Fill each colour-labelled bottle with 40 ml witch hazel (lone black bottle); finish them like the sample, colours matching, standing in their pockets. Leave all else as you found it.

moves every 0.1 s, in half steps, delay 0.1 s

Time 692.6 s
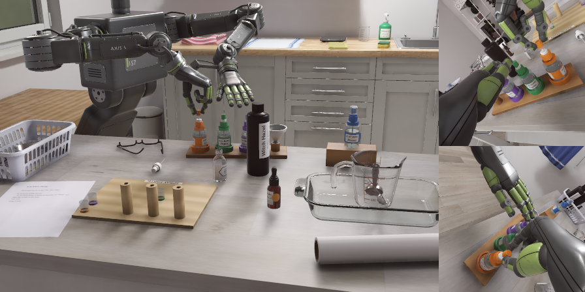C519 R482596604501600500598499521001t515535625i516559626m507544572r490540564l479540557e385549578 L506608630505595470484531594029t556396574i527357597m505347602r483355597l460378585e528544734

hold
hold
hold
hold
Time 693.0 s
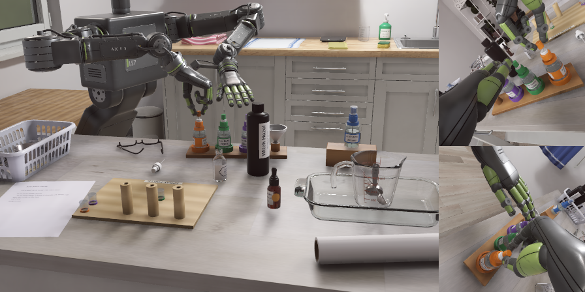C519 R482597604501600501598499521001t515535625i516559626m507544572r490540564l479540557e385549578 L506608630505595470484531594029t556396574i527357597m505347602r483355597l460378585e528544734

hold
hold
hold
hold
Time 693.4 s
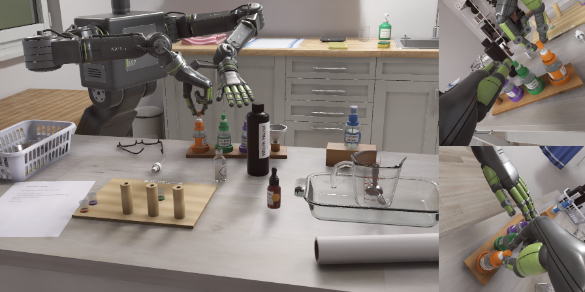C519 R482597604501600500598499521001t515535625i516559626m507544572r490540564l479540557e385549578 L506608630505595470484531594029t556396574i527357597m505347602r483355597l460378585e528544734

hold
hold
hold
hold
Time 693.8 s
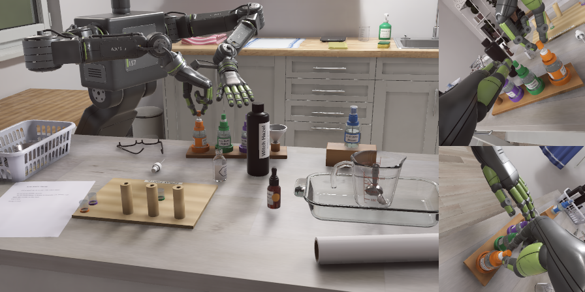C519 R482597604501600500598499521001t515535625i516559626m507544572r490540564l479540557e385549578 L506608630505595470484531594029t556396574i527357597m505347602r483355597l460378585e528544734

hold
hold
hold
hold
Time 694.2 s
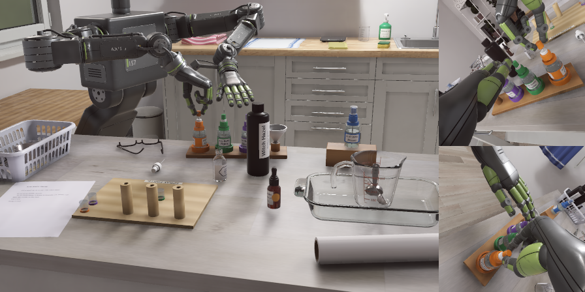C519 R482597604501600500598499521001t515535625i516559626m507544572r490540564l479540557e385549578 L506608630505595470484531594029t556396574i527357597m505347602r483355597l460378585e528544734

hold
hold
hold
hold
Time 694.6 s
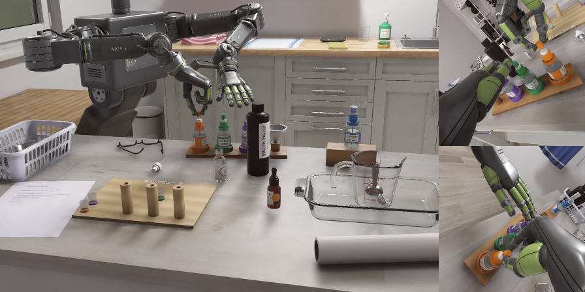C519 R482597604501600500598499521001t515535625i516559626m507544572r490540564l479540557e385549578 L506608630505595470484531594029t556396574i527357597m505347602r483355597l460378585e528544734

hold
hold
hold
hold
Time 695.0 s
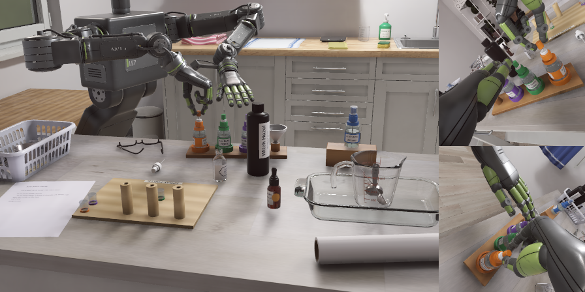C519 R482597604501600500598499521001t515535625i516559626m507544572r490540564l479540557e385549578 L506608630505595470484531594029t556396574i527357597m505347602r483355597l460378585e528544734

hold
hold
hold
hold
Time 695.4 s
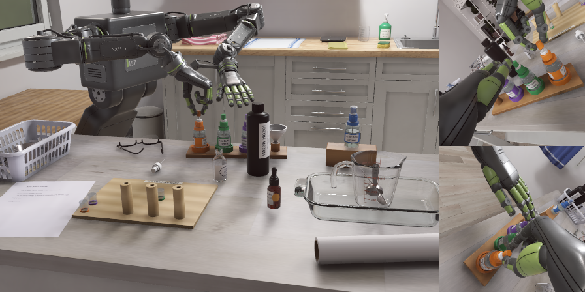C519 R482597604501600500598499521001t515535625i516559626m507544572r490540564l479540557e385549578 L506608630505595470484531594029t556396574i527357597m505347602r483355597l460378585e528544734

hold
hold
hold
hold
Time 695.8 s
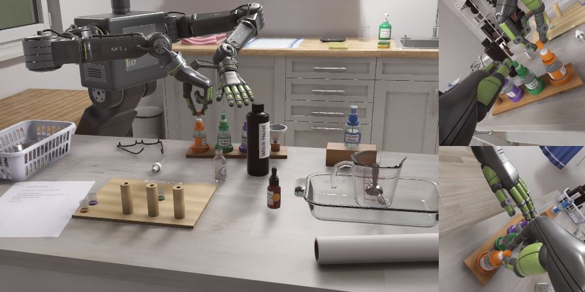C519 R482597604501600500598499521001t515535625i516559626m507544572r490540564l479540557e385549578 L506608630505595470484531594029t556396574i527357597m505347602r483355597l460378585e528544734

hold
hold
hold
hold
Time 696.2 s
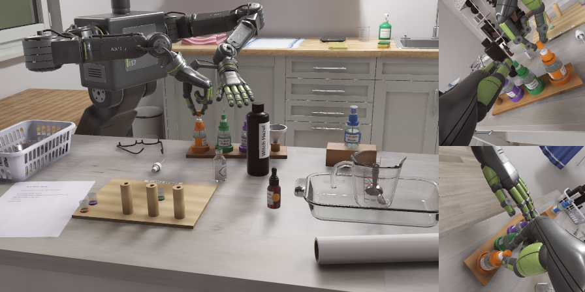C519 R482597604501600500598499521001t515535625i516559626m507544572r490540564l479540557e385549578 L506608630505595470484531594029t556396574i527357597m505347602r483355597l460378585e528544734

hold
hold
hold
hold
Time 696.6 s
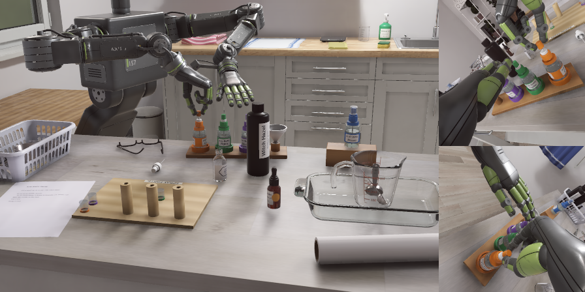C519 R482597604501600500598499521001t515535625i516559626m507544572r490540564l479540557e385549578 L506608630505595470484531594029t556396574i527357597m505347602r483355597l460378585e528544734

hold
hold
hold
hold
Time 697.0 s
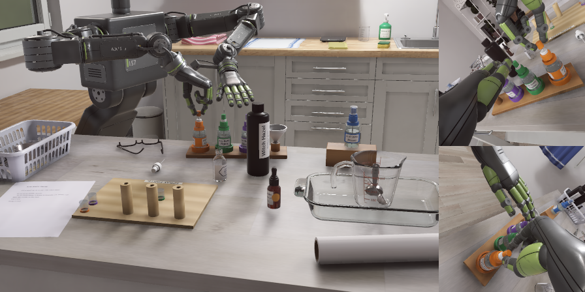C519 R482597604501600500598499521001t515535625i516559626m507544572r490540564l479540557e385549578 L506608630505595470484531594029t556396574i527357597m505347602r483355597l460378585e528544734

hold
hold
hold
hold
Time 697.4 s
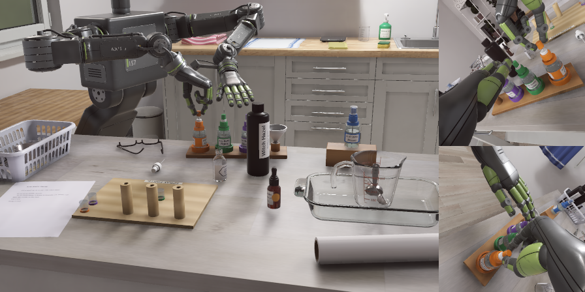C519 R482597604501600500598499521001t515535625i516559626m507544572r490540564l479540557e385549578 L506608630505595470484531594029t556396574i527357597m505347602r483355597l460378585e528544734

hold
hold
hold
hold
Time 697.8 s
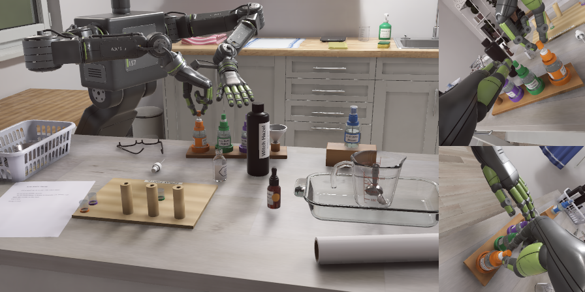C519 R482597604501600500598499521001t515535625i516559626m507544572r490540564l479540557e385549578 L506608630505595470484531594029t556396574i527357597m505347602r483355597l460378585e528544734

hold
hold
hold
hold
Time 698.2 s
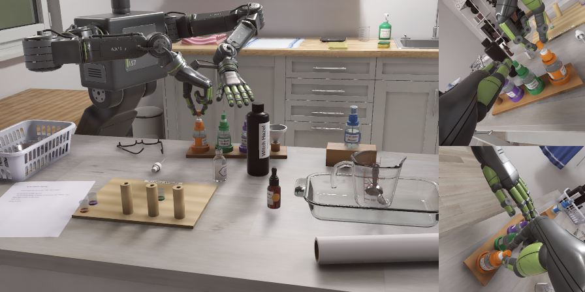C519 R482597604501600500598499521001t515535625i516559626m507544572r490540564l479540557e385549578 L506608630505595470484531594029t556396574i527357597m505347602r483355597l460378585e528544734

hold
hold
hold
hold
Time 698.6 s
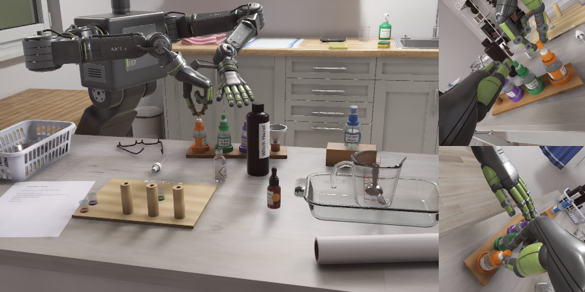C519 R482597604501600500598499521001t515535625i516559626m507544572r490540564l479540557e385549578 L506608630505595470484531594029t556396574i527357597m505347602r483355597l460378585e528544734

hold
hold
hold
hold
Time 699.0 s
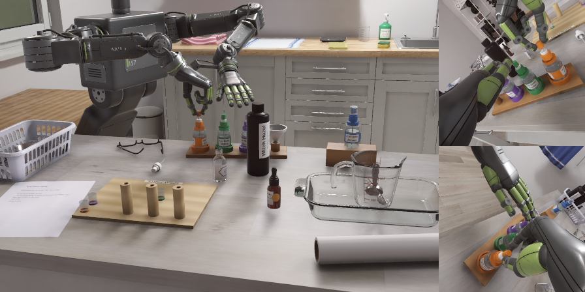C519 R482597604501600500598499521001t515535625i516559626m507544572r490540564l479540557e385549578 L506608630505595470484531594029t556396574i527357597m505347602r483355597l460378585e528544734

hold
hold
hold
hold
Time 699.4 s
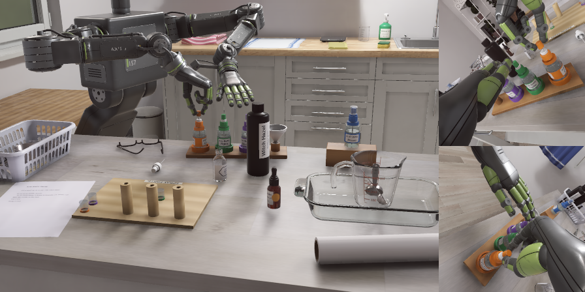C519 R482597604501600500598499521001t515535625i516559626m507544572r490540564l479540557e385549578 L506608630505595470484531594029t556396574i527357597m505347602r483355597l460378585e528544734

hold
hold
hold
hold
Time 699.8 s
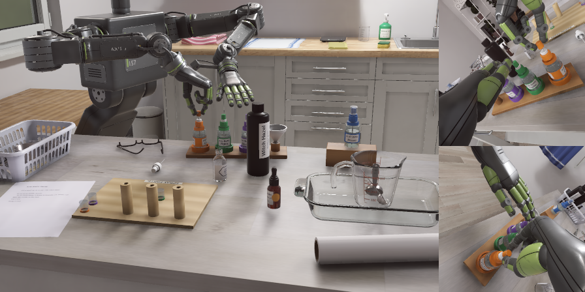C519 R482597604501600500598499521001t515535625i516559626m507544572r490540564l479540557e385549578 L506608630505595470484531594029t556396574i527357597m505347602r483355597l460378585e528544734

hold
hold
hold
hold
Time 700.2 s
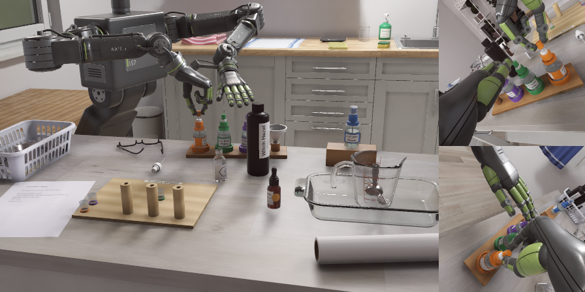C519 R482597604501600500598499521001t515535625i516559626m507544572r490540564l479540557e385549578 L506608630505595470484531594029t556396574i527357597m505347602r483355597l460378585e528544734

hold
hold
hold
hold
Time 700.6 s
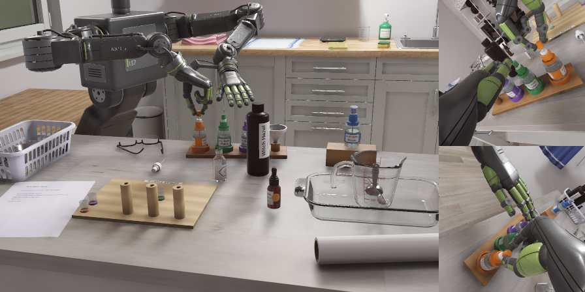C519 R482597604501600500598499521001t515535625i516559626m507544572r490540564l479540557e385549578 L506608630505595470484531594029t556396574i527357597m505347602r483355597l460378585e528544734

hold
hold
hold
R498500502
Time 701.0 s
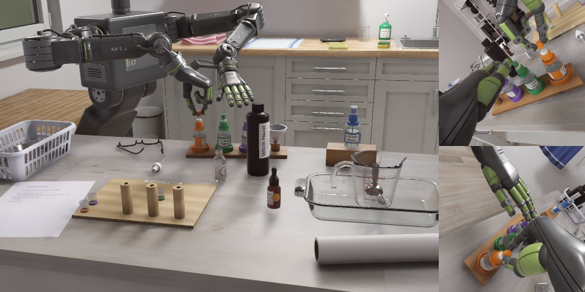C519 R482597604501600500598499521001t515535625i516559626m507544572r490540564l479540557e385549578 L506608630505595470484531594029t556396574i527357597m505347602r483355597l460378585e528544734

hold
R500500502
R500500502
hold
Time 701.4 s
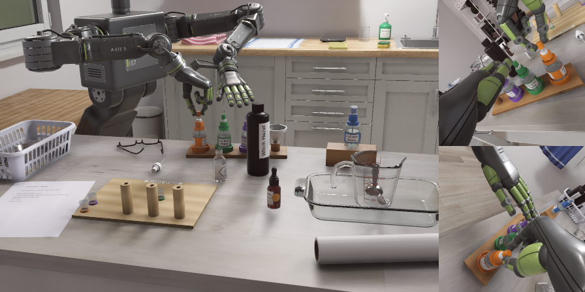C519 R482597604501600500598499521001t515535625i516559626m507544572r490540564l479540557e385549578 L506608630505595470484531594029t556396574i527357597m505347602r483355597l460378585e528544734

hold
hold
hold
hold
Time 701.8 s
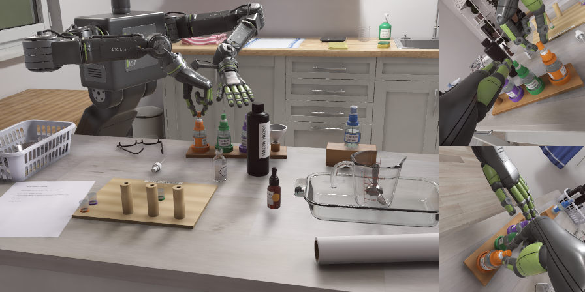C519 R482597604501600500598499521001t515535625i516559626m507544572r490540564l479540557e385549578 L506608630505595470484531594029t556396574i527357597m505347602r483355597l460378585e528544734

hold
hold
hold
hold
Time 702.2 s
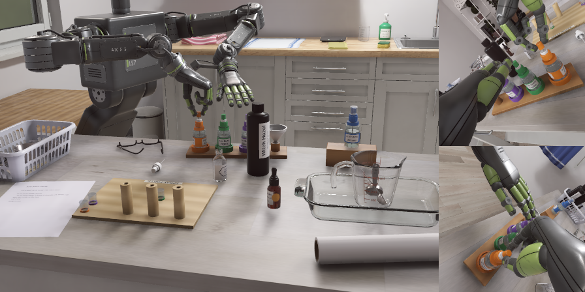C519 R482597604501600500598499521001t515535625i516559626m507544572r490540564l479540557e385549578 L506608630505595470484531594029t556396574i527357597m505347602r483355597l460378585e528544734

hold
hold
hold
hold
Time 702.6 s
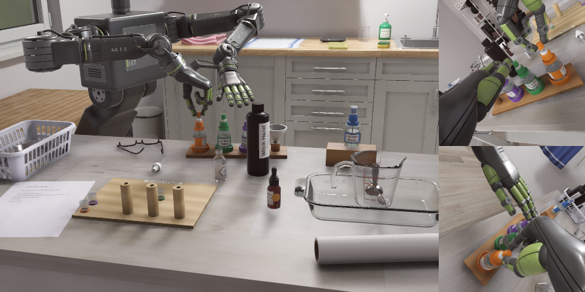C519 R482597604501600500598499521001t515535625i516559626m507544572r490540564l479540557e385549578 L506608630505595470484531594029t556396574i527357597m505347602r483355597l460378585e528544734

hold
hold
hold
hold
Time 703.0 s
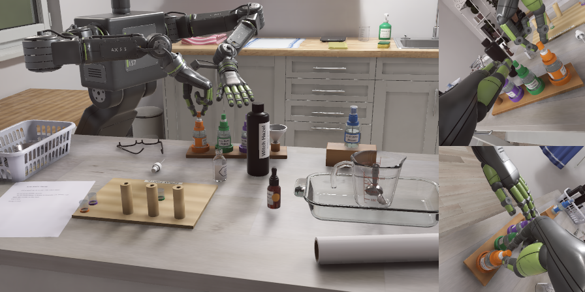C519 R482597604501600500598499521001t515535625i516559626m507544572r490540564l479540557e385549578 L506608630505595470484531594029t556396574i527357597m505347602r483355597l460378585e528544734

hold
hold
hold
hold
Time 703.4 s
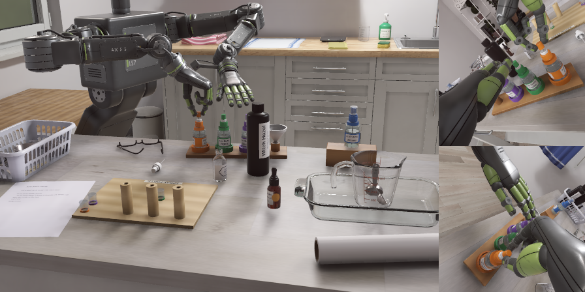C519 R482597604501600500598499521001t515535625i516559626m507544572r490540564l479540557e385549578 L506608630505595470484531594029t556396574i527357597m505347602r483355597l460378585e528544734

hold
hold
hold
hold
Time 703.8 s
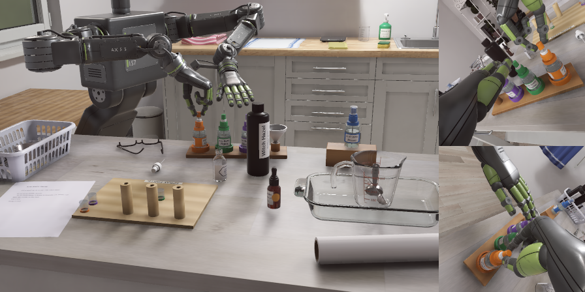C519 R482597604501600500598499521001t515535625i516559626m507544572r490540564l479540557e385549578 L506608630505595470484531594029t556396574i527357597m505347602r483355597l460378585e528544734

hold
hold
hold
hold
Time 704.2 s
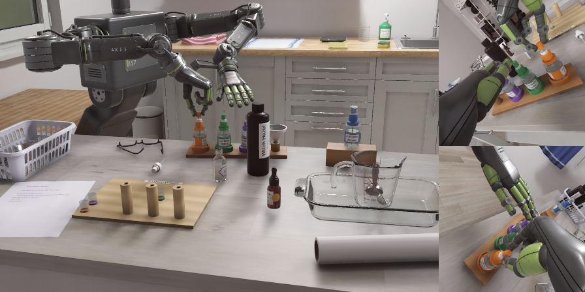C519 R482597604501600500598499521001t515535625i516559626m507544572r490540564l479540557e385549578 L506608630505595470484531594029t556396574i527357597m505347602r483355597l460378585e528544734

hold
hold
hold
hold
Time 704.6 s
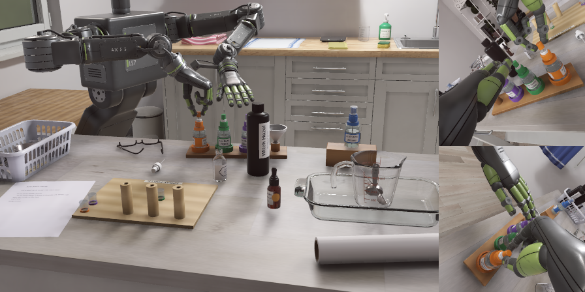C519 R482597604501600500598499521001t515535625i516559626m507544572r490540564l479540557e385549578 L506608630505595470484531594029t556396574i527357597m505347602r483355597l460378585e528544734

hold
hold
hold
hold
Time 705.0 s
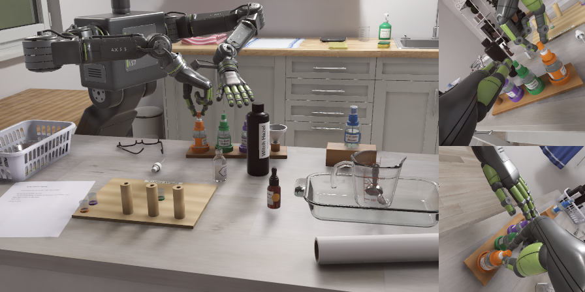C519 R482597604501600500598499521001t515535625i516559626m507544572r490540564l479540557e385549578 L506608630505595470484531594029t556396574i527357597m505347602r483355597l460378585e528544734

hold
hold
hold
hold
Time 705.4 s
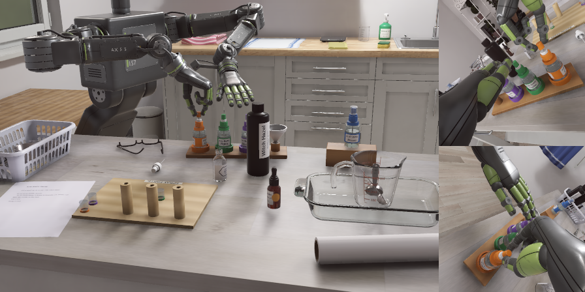C519 R482597604501600500598499521001t515535625i516559626m507544572r490540564l479540557e385549578 L506608630505595470484531594029t556396574i527357597m505347602r483355597l460378585e528544734

hold
hold
hold
hold
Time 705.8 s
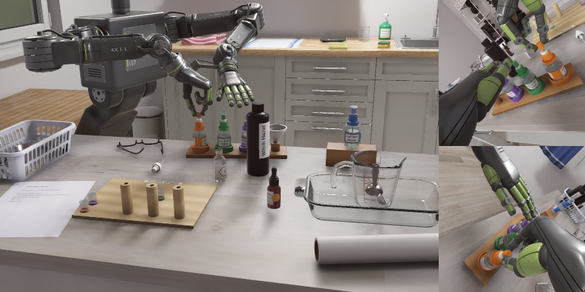C519 R482597604501600500598499521001t515535625i516559626m507544572r490540564l479540557e385549578 L506608630505595470484531594029t556396574i527357597m505347602r483355597l460378585e528544734

hold
hold
hold
hold
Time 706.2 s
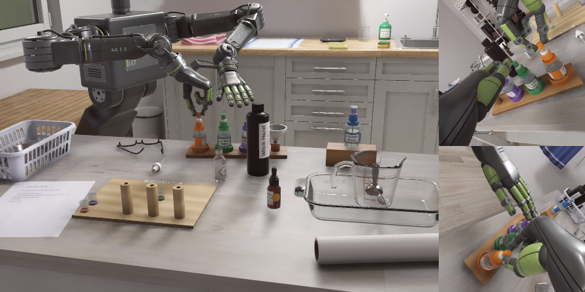C519 R482597604501600500598499521001t515535625i516559626m507544572r490540564l479540557e385549578 L506608630505595470484531594029t556396574i527357597m505347602r483355597l460378585e528544734

hold
hold
hold
hold
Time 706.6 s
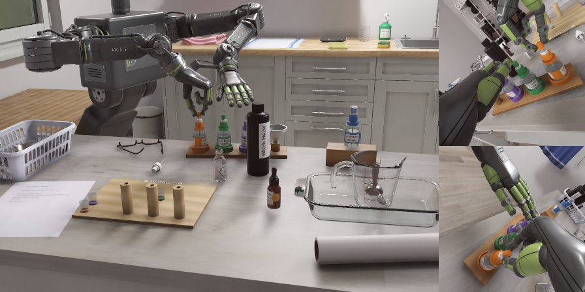C519 R482597604501600500598499521001t515535625i516559626m507544572r490540564l479540557e385549578 L506608630505595470484531594029t556396574i527357597m505347602r483355597l460378585e528544734

hold
hold
hold
hold
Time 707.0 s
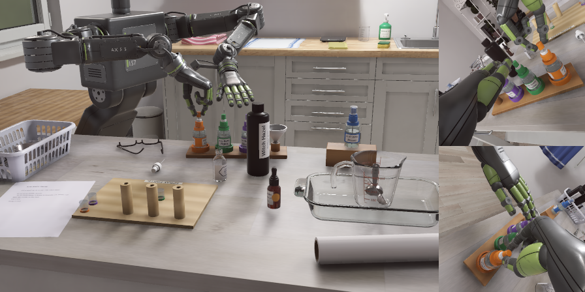C519 R482597604501600500598499521001t515535625i516559626m507544572r490540564l479540557e385549578 L506608630505595470484531594029t556396574i527357597m505347602r483355597l460378585e528544734

hold
hold
hold
hold
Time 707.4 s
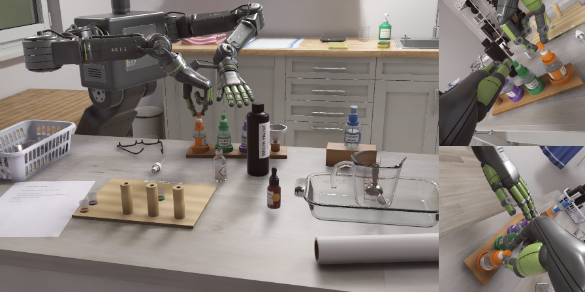C519 R482597604501600500598499521001t515535625i516559626m507544572r490540564l479540557e385549578 L506608630505595470484531594029t556396574i527357597m505347602r483355597l460378585e528544734

hold
hold
hold
hold
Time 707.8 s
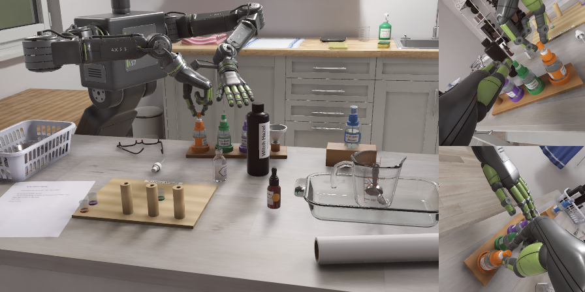C519 R482597604501600500598499521001t515535625i516559626m507544572r490540564l479540557e385549578 L506608630505595470484531594029t556396574i527357597m505347602r483355597l460378585e528544734

hold
hold
hold
hold
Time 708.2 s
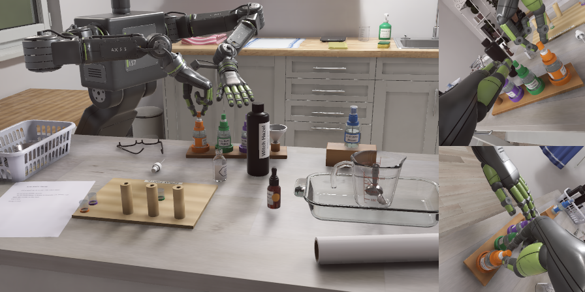C519 R482597604501600500598499521001t515535625i516559626m507544572r490540564l479540557e385549578 L506608630505595470484531594029t556396574i527357597m505347602r483355597l460378585e528544734

hold
hold
hold
hold
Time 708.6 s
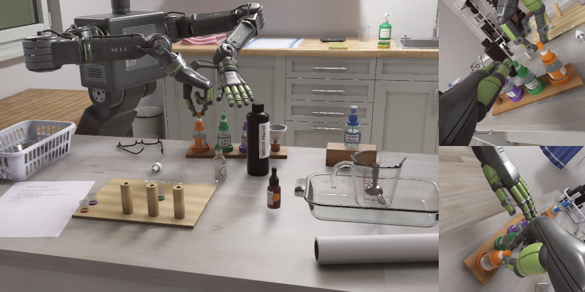C519 R482597604501600500598499521001t515535625i516559626m507544572r490540564l479540557e385549578 L506608630505595470484531594029t556396574i527357597m505347602r483355597l460378585e528544734

hold
hold
hold
hold
